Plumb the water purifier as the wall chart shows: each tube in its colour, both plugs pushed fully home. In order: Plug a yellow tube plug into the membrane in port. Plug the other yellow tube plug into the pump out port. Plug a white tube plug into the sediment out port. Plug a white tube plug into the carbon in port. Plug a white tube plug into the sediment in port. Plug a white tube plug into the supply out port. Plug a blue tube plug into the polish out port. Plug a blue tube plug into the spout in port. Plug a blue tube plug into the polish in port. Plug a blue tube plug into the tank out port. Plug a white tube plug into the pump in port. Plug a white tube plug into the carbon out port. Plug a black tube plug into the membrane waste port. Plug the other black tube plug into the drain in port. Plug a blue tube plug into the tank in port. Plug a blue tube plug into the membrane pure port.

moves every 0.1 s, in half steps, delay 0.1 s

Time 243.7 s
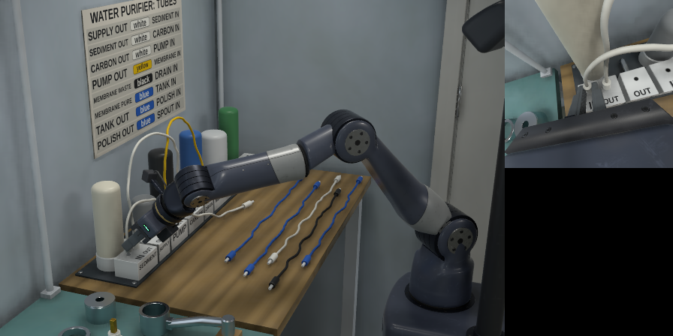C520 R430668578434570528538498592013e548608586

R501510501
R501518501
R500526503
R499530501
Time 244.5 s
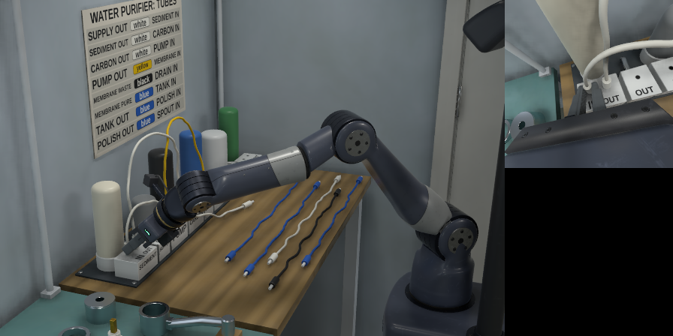C520 R430670578433568529538499592013e548608585

R501496501
hold
hold
hold
hold
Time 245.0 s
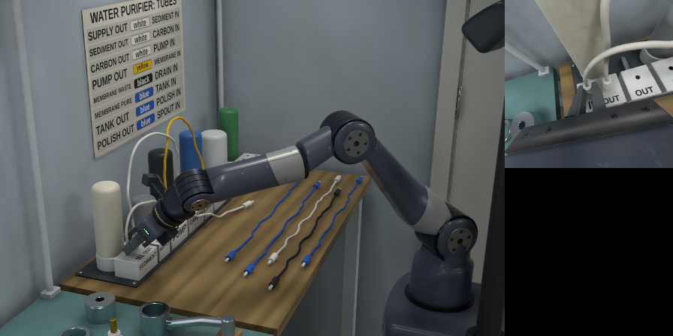C520 R430670578434570528538498592013e547608586

R501494501
hold
hold
R501494501501500501513
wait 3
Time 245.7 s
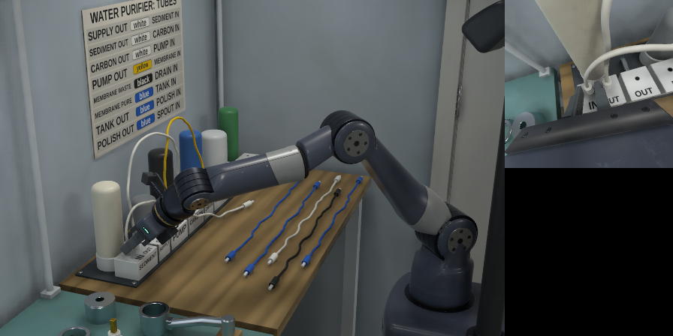C520 R429669578434569529538498592023e548608586

hold
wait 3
R504500501
hold
R501498501
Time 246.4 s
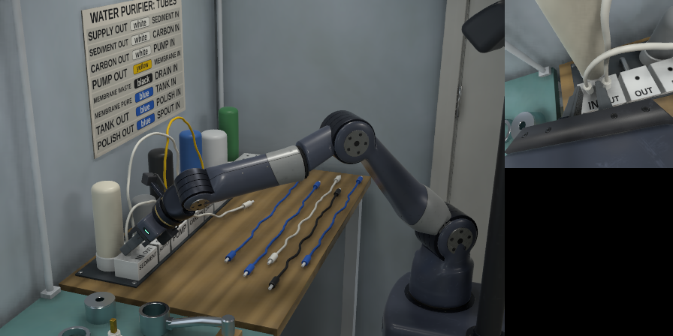C520 R430669578434569529538498592026e548608586

hold
hold
R517490497
R537482495
R566472508499498499500
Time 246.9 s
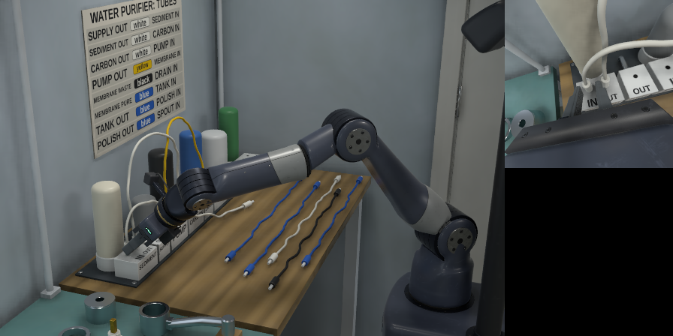C520 R432668577434569529538498592026e549607586

R590468529500496494500
R598474566504488482500
R591492596509476466500
R578502617510468453500
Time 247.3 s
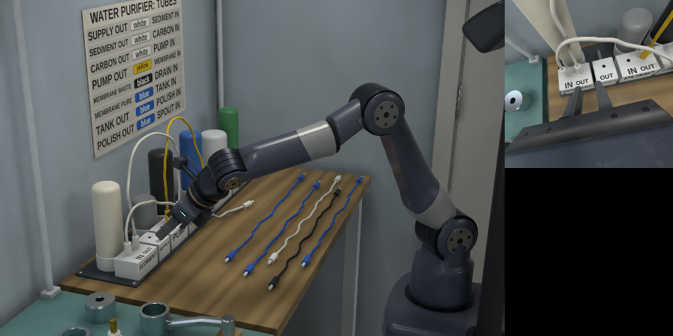C520 R450663587439575526531492595026e563594591

R568508624512462446500
R564512628513460442500
R562512629515460441500
R559512629515460441500
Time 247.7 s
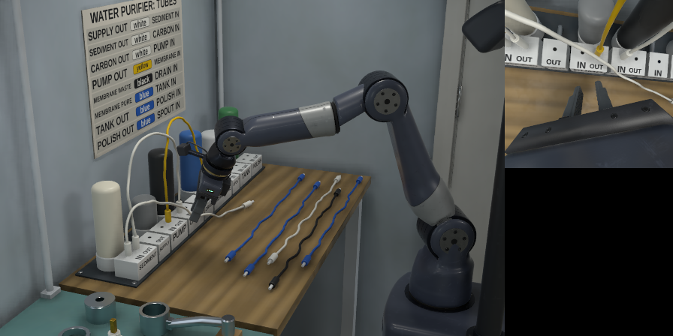C520 R463665611462590520502479598026e568590603

R559512629515458441500
R561514631515458441500
R561516628515458441500
R557522621515460441500
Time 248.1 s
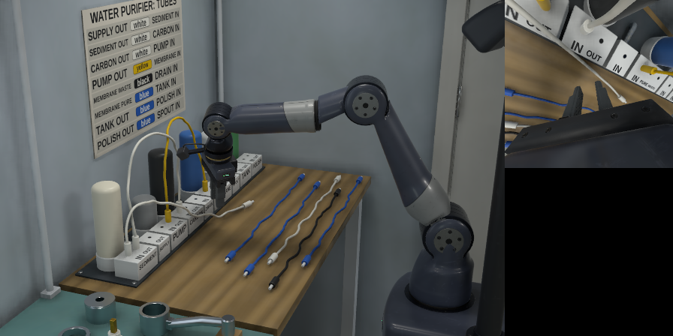C520 R477668642500597526457477587026e561595612

R553526608513462442500
R542526585513464448500
R532524561512468455500
R521520538509476466500
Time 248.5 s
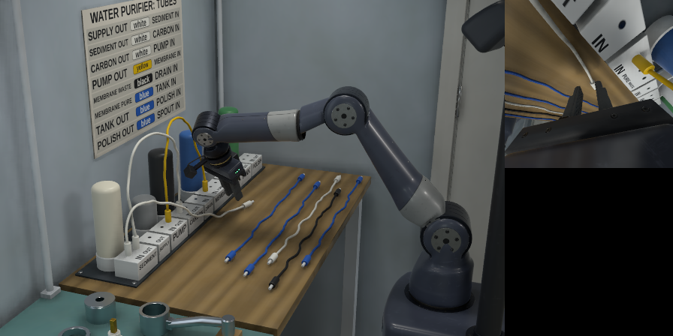C520 R487673663528588539428493569026e552603619

R511516523506486480500
R507508510503494492500
R504504504
hold
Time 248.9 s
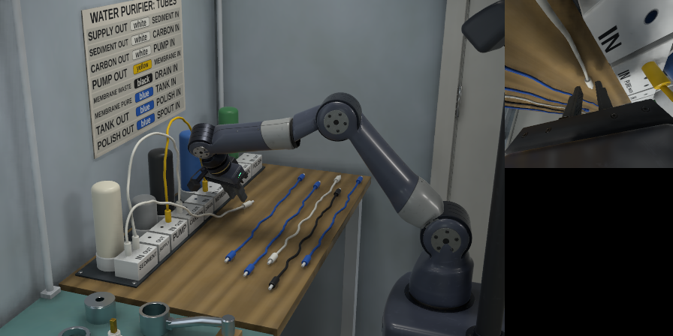C520 R489676667536582544422500562026e548607621

hold
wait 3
R515510513500498500500
R527520524
R528526526
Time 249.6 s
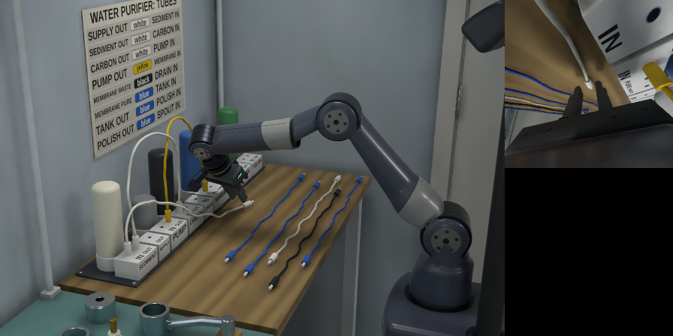C520 R490677668536582545422500562026e549606621

R521530521
R513522513
R506510503
R503502500
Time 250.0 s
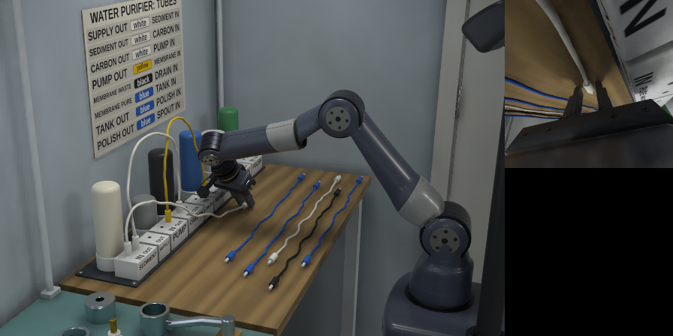C520 R494683673536582545421500562026e550606623

hold
R501500501500498500474
hold
R501498499
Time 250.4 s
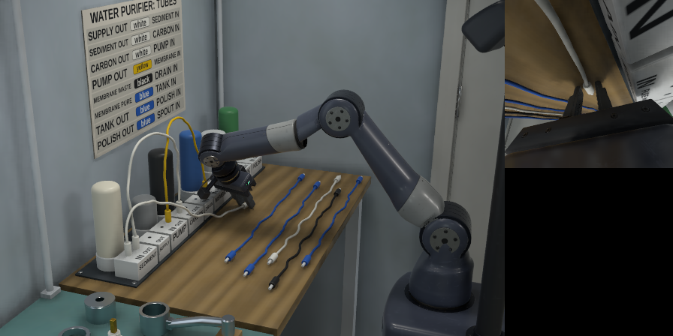C520 R494684673535582545421500562026e550606623

hold
hold
hold
R501484499
R499464493
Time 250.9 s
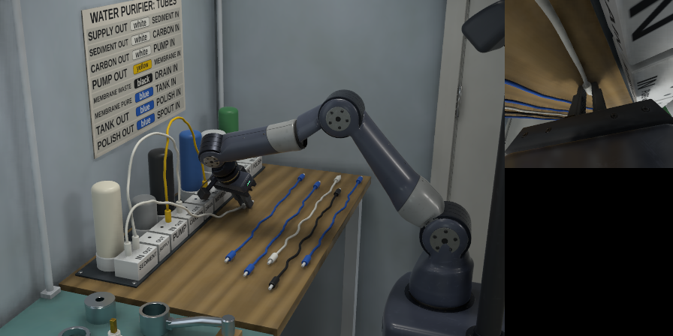C520 R494684673535582545421500561014e550606623

R488442470500504506500
R475430446498508513500
R464436420493518527500
R453450400488526542500
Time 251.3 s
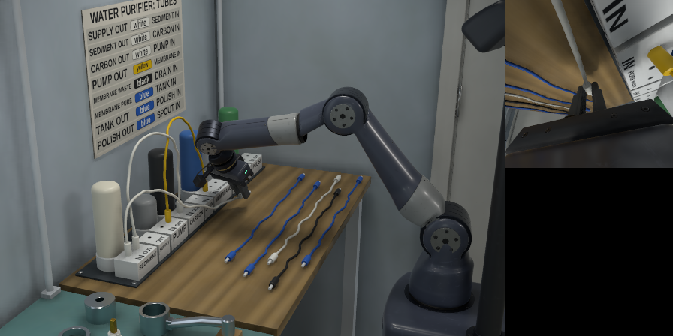C520 R491673667533584544423497563014e552603620

R447468392485532554500
R446478388482536559500
R445482383482538562500
R445482383482538562500
